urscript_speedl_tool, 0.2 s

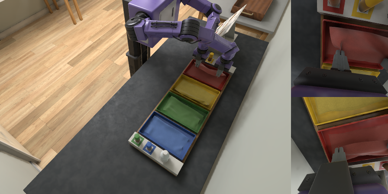R 477 903 790, 0 100 -2, -81 1 59, 2. L 350 903 884, 0 100 -1, 81 0 -59, 2. Base. Camera 1800, -2 83 56, 100 3 0

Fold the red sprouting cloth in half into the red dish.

speedl(in_tool([0.011, 0.000, 0.011, 0.00, -0.03, 0.00]), a=5) # right
rq_move(255) # right
speedl(in_tool([-0.013, -0.001, 0.010, 0.00, 0.05, 0.00]), a=5) # left
rq_move(255) # left
set_base([0.000, 0.000, 0.00])
